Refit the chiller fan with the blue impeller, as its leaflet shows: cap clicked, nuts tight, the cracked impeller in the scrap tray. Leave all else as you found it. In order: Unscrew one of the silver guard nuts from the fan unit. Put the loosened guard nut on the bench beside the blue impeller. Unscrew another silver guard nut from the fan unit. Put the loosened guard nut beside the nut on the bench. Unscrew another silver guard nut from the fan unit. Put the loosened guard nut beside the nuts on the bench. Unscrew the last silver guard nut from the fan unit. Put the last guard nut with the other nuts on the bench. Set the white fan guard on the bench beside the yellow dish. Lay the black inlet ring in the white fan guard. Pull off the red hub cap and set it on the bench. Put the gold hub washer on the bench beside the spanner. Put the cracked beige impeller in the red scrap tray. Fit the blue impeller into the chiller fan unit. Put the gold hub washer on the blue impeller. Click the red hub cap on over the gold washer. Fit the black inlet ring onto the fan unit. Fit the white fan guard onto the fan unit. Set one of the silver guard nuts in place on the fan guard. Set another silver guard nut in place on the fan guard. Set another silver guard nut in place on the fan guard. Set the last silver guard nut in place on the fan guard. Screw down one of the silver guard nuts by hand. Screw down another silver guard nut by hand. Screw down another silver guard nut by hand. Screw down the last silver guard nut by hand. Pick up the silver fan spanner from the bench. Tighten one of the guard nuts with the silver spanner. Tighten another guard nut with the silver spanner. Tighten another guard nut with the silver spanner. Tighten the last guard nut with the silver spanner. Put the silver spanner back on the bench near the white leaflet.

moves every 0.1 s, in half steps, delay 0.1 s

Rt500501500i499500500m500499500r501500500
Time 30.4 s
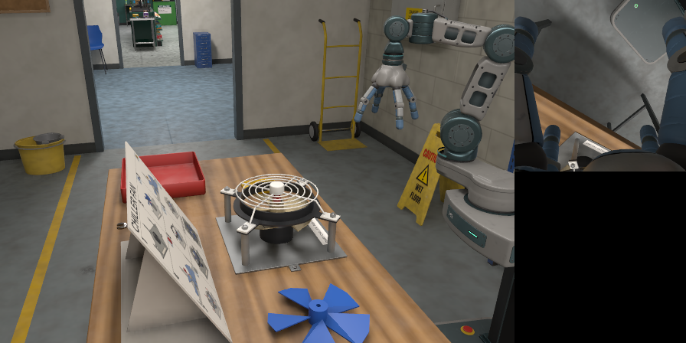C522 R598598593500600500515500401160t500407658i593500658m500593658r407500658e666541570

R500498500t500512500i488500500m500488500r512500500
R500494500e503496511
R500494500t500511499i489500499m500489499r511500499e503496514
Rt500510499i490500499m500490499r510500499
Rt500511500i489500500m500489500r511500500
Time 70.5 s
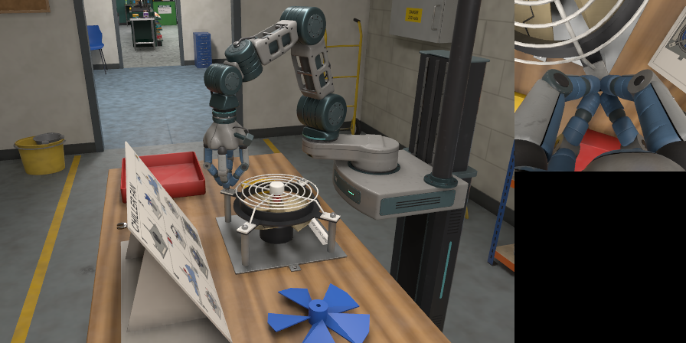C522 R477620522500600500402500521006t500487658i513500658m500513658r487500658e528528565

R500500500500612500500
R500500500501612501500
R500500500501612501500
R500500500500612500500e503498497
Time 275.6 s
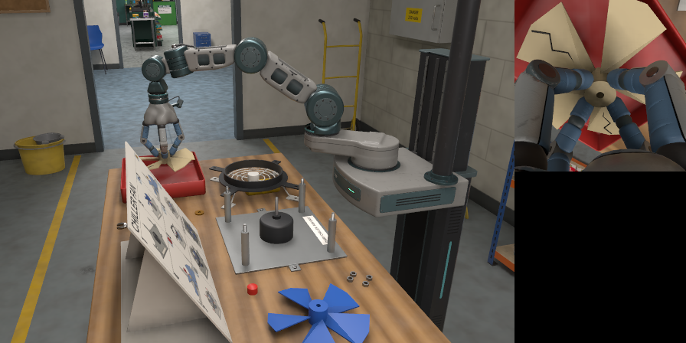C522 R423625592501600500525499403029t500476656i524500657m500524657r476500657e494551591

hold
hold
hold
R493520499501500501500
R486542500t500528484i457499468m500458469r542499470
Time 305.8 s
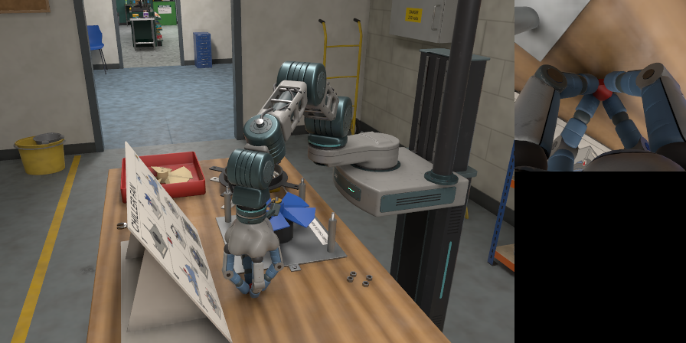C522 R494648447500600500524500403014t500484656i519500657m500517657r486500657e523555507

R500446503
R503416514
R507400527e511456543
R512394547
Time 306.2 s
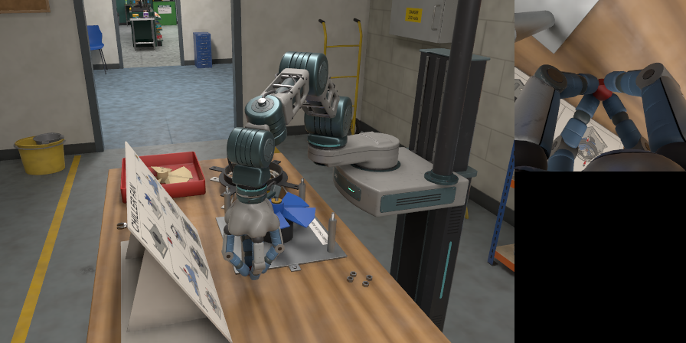C522 R495635449500600500524500403014t500484656i519500657m500517657r486500657e524550510

R517400565
R522412582
R526426595
R529444609t500523485m501458466r538501469
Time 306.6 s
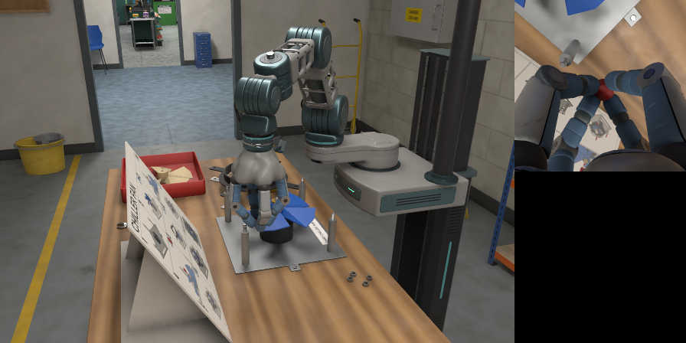C522 R499613466499600499524499403013t500487654i521500657m500519657r488500656e529534531

R532460615
R532480618t500522486i457501467m501457465r536501470
R530498616
R528518605i457501467m501457465r536501471
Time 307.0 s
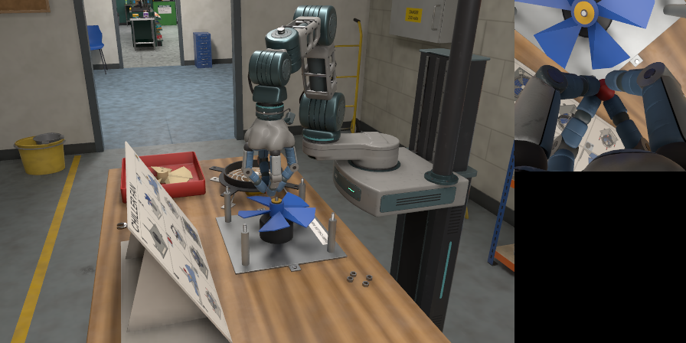C522 R505608487499600499524499403013t500487654i521500657m500519657r488500656e534527548

R523534584i457501467m502457465r536501471
R515544552t501522487i457502466m502457465r536502471
R507544527t501521487i457502466m502457465r536502471
R503528509t501521487i457502466m502457464r536502471
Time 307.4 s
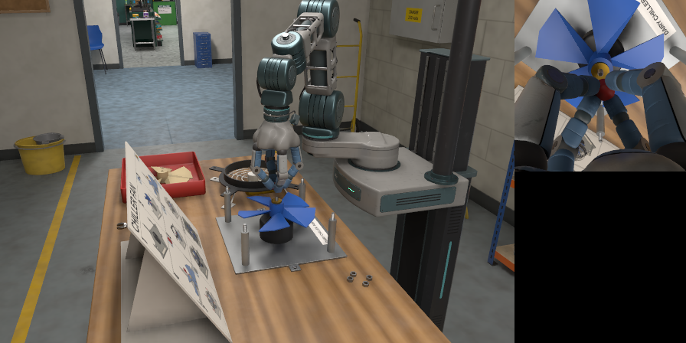C522 R509615502500600500524500403013t500486655i521500657m500519657r488500656e538524563

R500510503t501517491i462502473m503462472r530502478
Rt501513493i467503478m503467477r525503483
Rt501513493i466503477m503465475r525503483
Rt501513493i464503476m503465475r525503484
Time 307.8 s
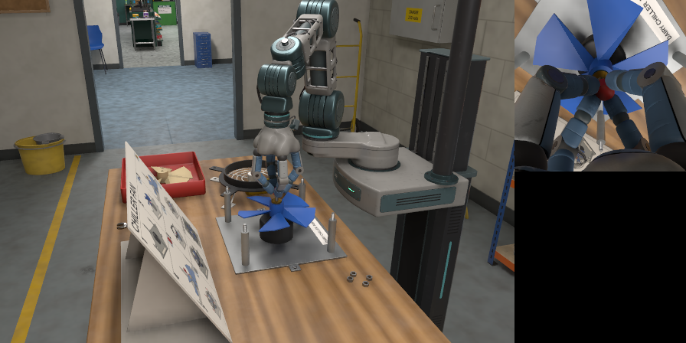C522 R509617503500600500525500403014t500486655i521500657m500519657r488500656e538524563

Rt501513493i464503475m503464474r525503483
R499502501t501513493i464503475m503464474r525503483
R497504500t501513494i464503475m503464474r525503484
R496506501t501513494i464503475m503464474r524503484
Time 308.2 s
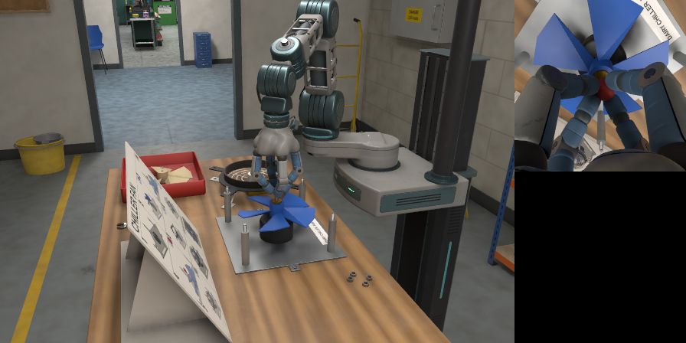C522 R508618503500600500524500403014t500486655i521500657m500519657r487500656e538524562

R497506500t501513493i463503474m504464473r524503484
R499508501t501513493i463503474m504464473r524503484
R500508500t501513493i463503474m504464473r524504484
R500508500t501513494i463503474m504464474r524504485
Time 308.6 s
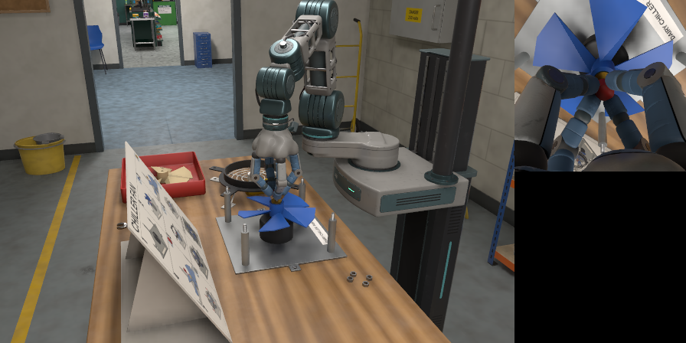C522 R508619503500600500524500403014t500486655i521500657m500519657r487500656e537524562

R500508500t501512494i463503474m504463473r524504485
R500508500t501512494i463503474m504463473r523504485
R500508500t501513493i463503473m504463473r523504485
Rt501512493i462503473m504463472r523504485
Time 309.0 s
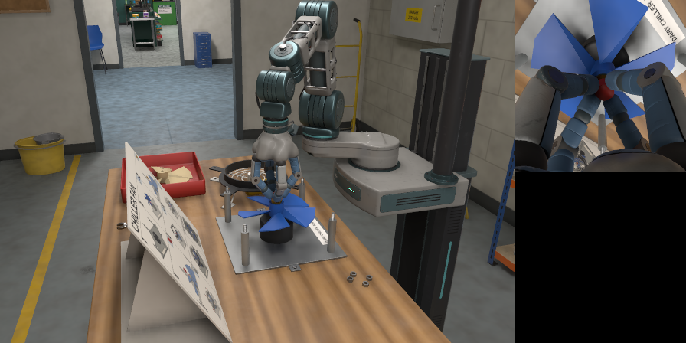C522 R508621503500600500524500403014t500485656i521500657m500519657r487500656e537524561

Rt501512493i462504473m504463472r523504485
Rt501512494i462504473m504463472r523504485
Rt501512494i462504472m504463472r523504485
Rt501512494i462504472m504463472r523504486
R500504500t501512494i462504472m504463472r522504486
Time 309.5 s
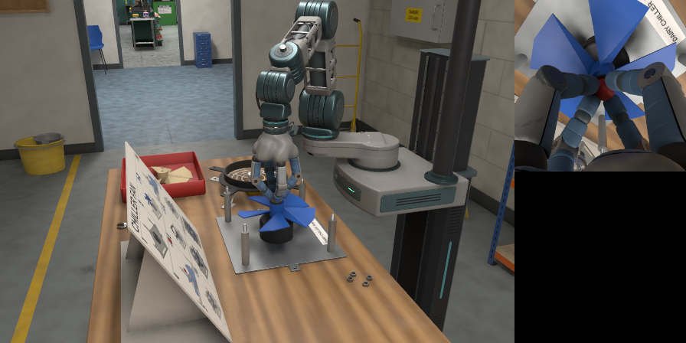C522 R508621503500600500524500403014t500485656i521500657m500519657r487500656e537524561

R500508500t501512494i462504472m505462472r522504486
R500510500t501512494i462504472m505462471r522504486
R500514500t501514493i458504468m504459468r526504483
Rt501517491i456503464m504456463r530504479
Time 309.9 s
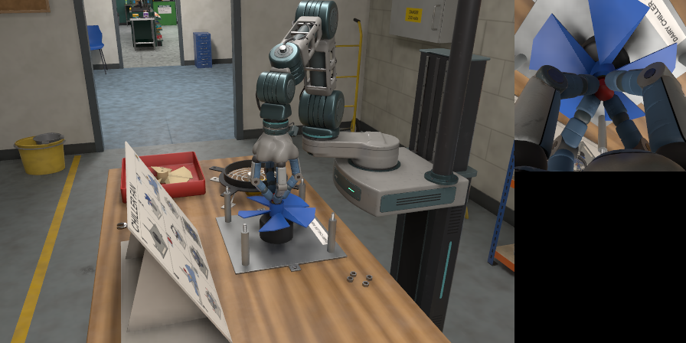C522 R508622503500600500524500403014t500485656i521500657m500518657r487500656e537524561

R499510499t501520488i455503463m504455461r533504475
R499506499t501520488i456504463m504456462r533504475
R499500499t501519489i456504463m504456462r533504476
R499498499t501519489i455504463m504456462r532504476
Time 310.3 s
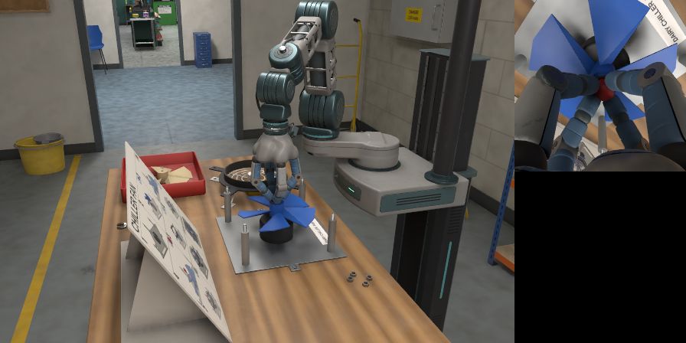C522 R508622503500600500524500403014t500486655i521500657m500518657r487500656e537525561

R499496499t502519489i455504463m504456462r532504476
Rt502519489i455504463m505456462r532504476
Rt502519490i455504463m505456462r532505477
Rt502519490i455504463m505456462r532505477
Rt502519490i455504463m505456462r532505477
Rt502519489i455504463m505456462r532505477
Rt502519489i455504462m505456461r531505477
Rt502518489i455504462m505456461r531505477
R500500500t502518489i455504462m505456461r531505477
Rt502518489i455504462m505456461r531505478
Rt502518489i455504462m505456461r531505478
Rt502518490i455504462m505456461r531505478
Rt501511494i469503480m503470480r520503488
Rt500502499i494501497m501494497r503501498
Rt500498500i502500500m500502500r498500500
Rt500496500i504500500m500503500r496500500
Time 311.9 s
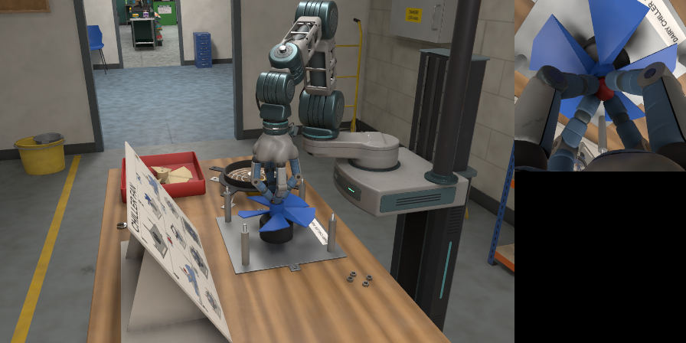C522 R508622503500600500524500403016t500485656i522500657m500520657r486500656e537524561

Rt500491500i507500500m500507500r489500500
Rt500476500i521500499m500521499r474500500
Rt500480501i518500500m500519500r478500501
Ri510500500m500512500
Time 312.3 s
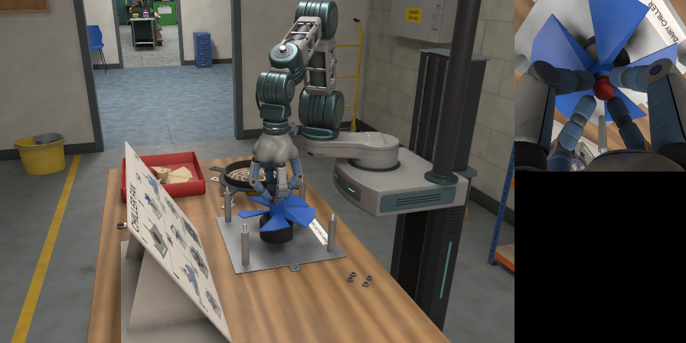C522 R508622503500600500524500403044t500469656i534500657m500532657r471500657e537524561

Rt500496501
hold
R500486503
R499460507
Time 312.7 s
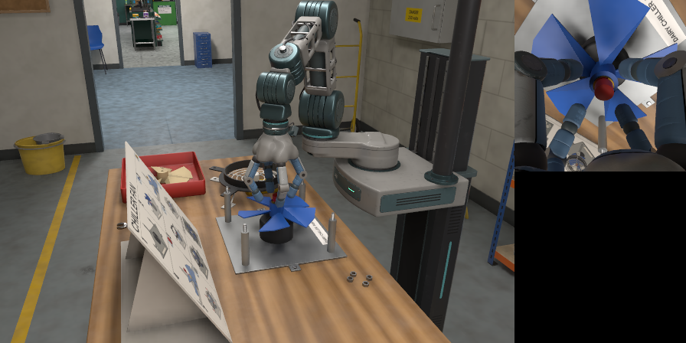C522 R508622503500600500524500403060t500461657i540500657m500539657r461500657e537524562

R494444525
R487452569
R479472610
R478496631
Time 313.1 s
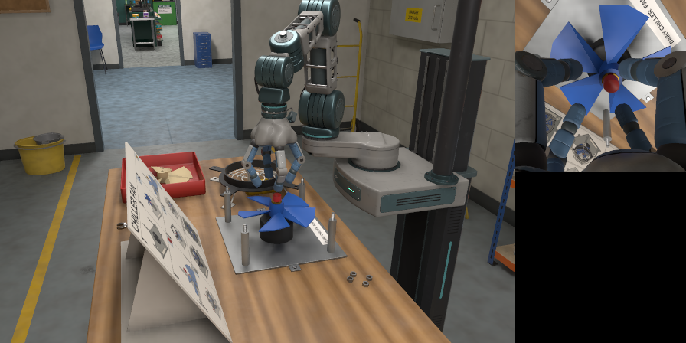C522 R507613510500600500524500403060t500461657i540500657m500539657r461500657e540523570

R476512633
R476522630
R476526630
R476530633
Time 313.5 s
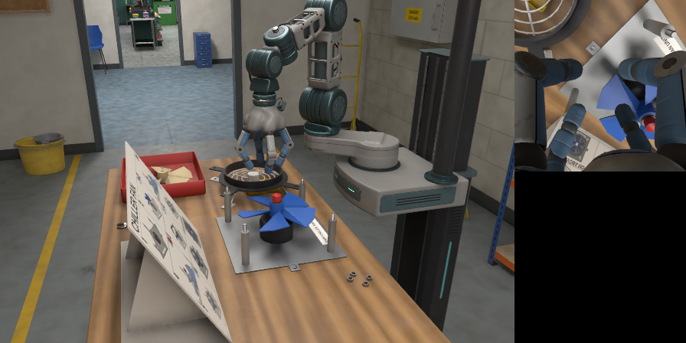C522 R502614538500600499525499403060t500461657i540500657m500539657r461500657e547522588

R478532629
R479530616
R482528599
R487524575
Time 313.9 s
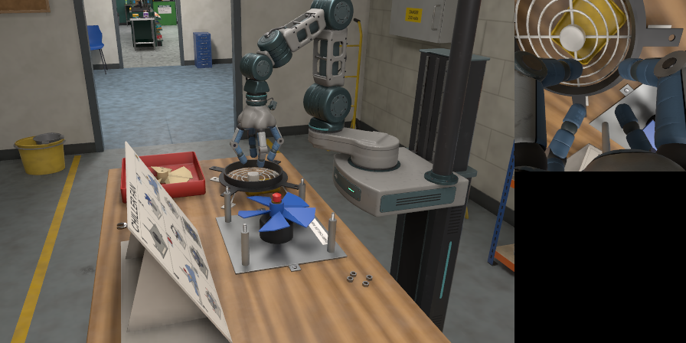C522 R496621568500600499525499403060t500461657i540500657m500539657r461500657e552522598

R491516551
R496506524
hold
R500500500
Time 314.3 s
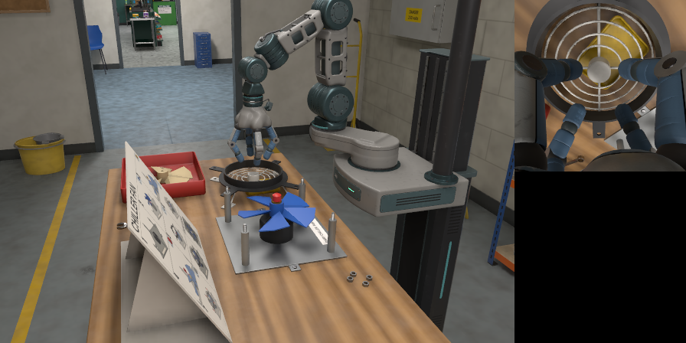C522 R495624577500600500525500403060t500461657i540500657m500539657r461500657e552522599

hold
Rt500496500i503500500m500504500r496500500
Rt500484500i515500500m500515500r484500500
Rt500473500i527500500m500527500r473500500
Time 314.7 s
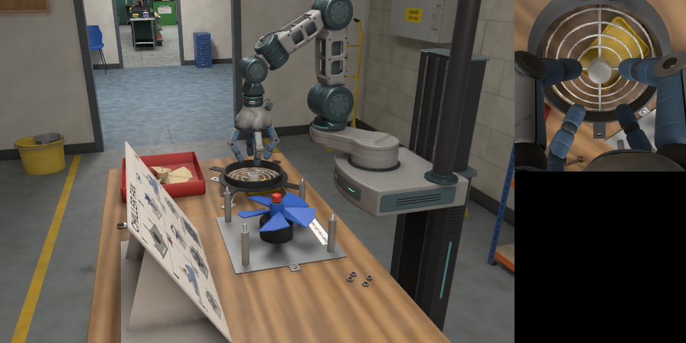C522 R495624577500600500525500403069t500456657i543500657m500543657r457500657e552522599

Rt500466500i535500500m500535500r465500500
Rt500464500i539500500m500539500r461500500
Rt500465495i540500494m500540494r460500494
Rt500462485i540500485m500540485r460500485
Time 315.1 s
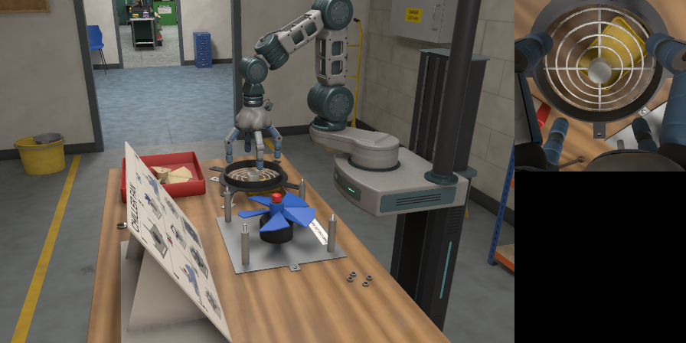C522 R495624577500600500524500403144t500417658i581500658m500581659r419500659e552522599

Rt500467481i535500481m500535481r465500481
Rt500478486
Rt500492495i508500495m500508495r492500495
R500510500t500505503i494500503m500494503r506500503
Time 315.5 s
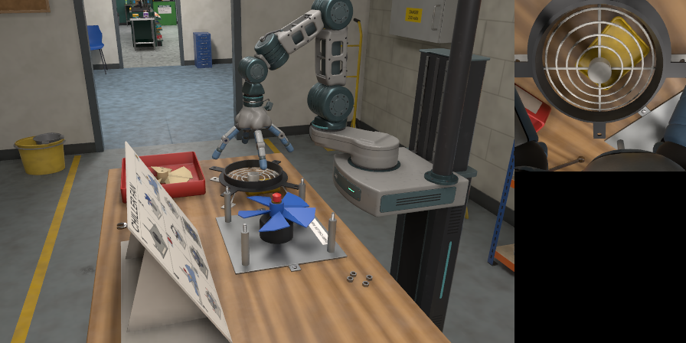C522 R495624577500600500524500403160t500381641i619500641m500619641r381500641e552522599

R497528500t500508505
R497542500
R497550500m500498501
R500546500500500500500
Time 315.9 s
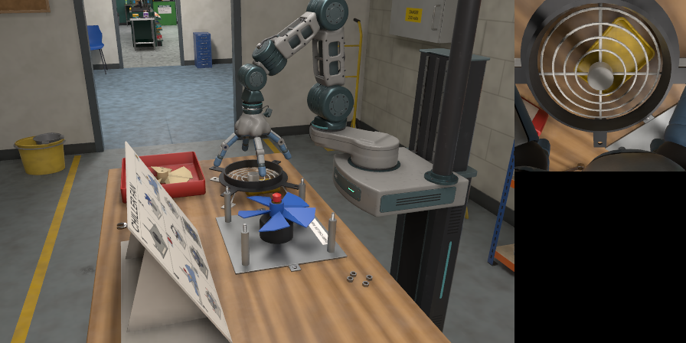C522 R494632577500600500524500403160t500388646i611500645m500611645r389500645e547522597

R500536500
R500520500
hold
hold
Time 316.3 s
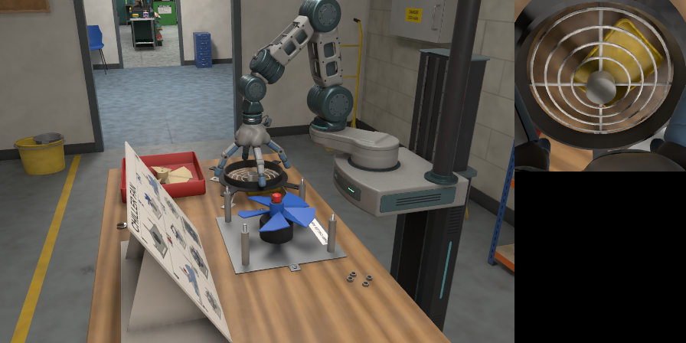C522 R494637577500600500525500403160t500388646i611500645m500611645r389500645e543523595

R500500500t500502501i499500501m500499501r501500501
Rt500506504i495500504m500495504r505500504
hold
Rt500504503
Rt500503503i496500503m500496503r504500503
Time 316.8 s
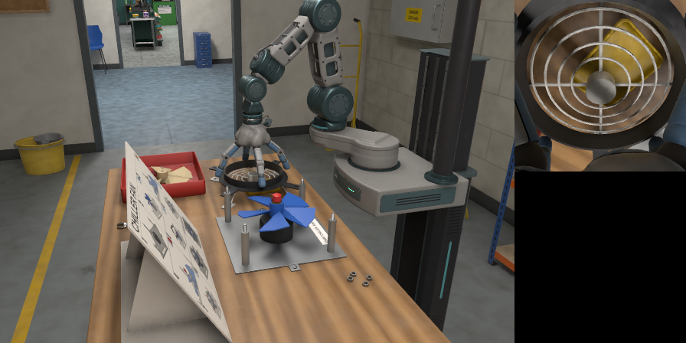C522 R494637577500600500524500403160t500394649i607500649m500608648r393500649e543523595

Rt500503503i496500503m500496503r504500503
Rt500504503i496500503m500496503r504500503
Rt500507504i496500503m500496503r504500503
Rt500502501i496500503m500495503r505500503
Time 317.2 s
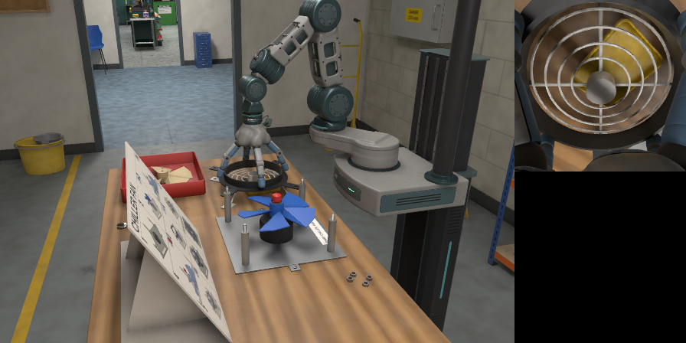C522 R494637577500600500524500403160t500398653i603500652m500604652r397500652e543523595

Rt500505502i495500502
Rt500511505i486500506m500486506r514500506
Rt500517506i477500508m500477508r523500508
Rt500518507i475500509m500474509r526500509
hold
Rr524500508
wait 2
R501476499
R501448496
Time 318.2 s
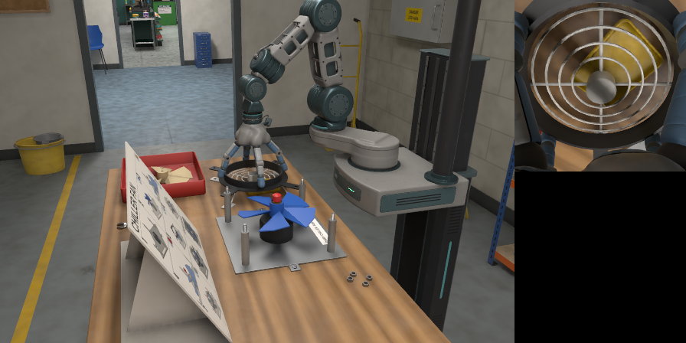C522 R494637577500600500524500403160t500400653i601500653m500602653r399500653e545523596

R503418483
R506402463
R512404438
R516416414
